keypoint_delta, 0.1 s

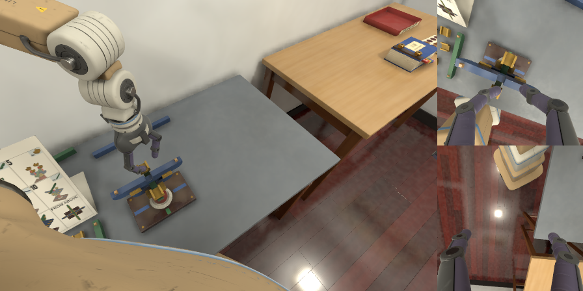R 401 279 124, 0 100 -1, -61 1 79, 126, tips 0 -74 146, 0 74 147. L -183 467 284, 0 100 0, 49 0 87, 30, tips 0 24 146, 0 -23 146. Base. Head 23 54. Camera 701, 0 82 58, 100 0 0

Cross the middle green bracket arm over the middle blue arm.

R500500500 L500500500501500504497500496i500501500 B502495527
